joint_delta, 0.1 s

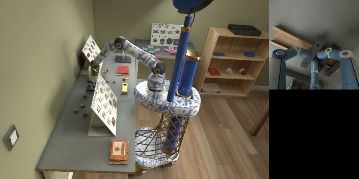R joints 6 58 -2 84 3 38 -19, 589 -65 13, 0 0 -100, 99 17 0, 20, tips 0 -22 133, 13 10 132, -13 9 132. Torso joints 592. Base. Camera 67 1292 1060, 10 -80 -59, -98 -17 7

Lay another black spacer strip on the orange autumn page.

R500502500499500499500485t500503499i499498499m500497499 B500500500
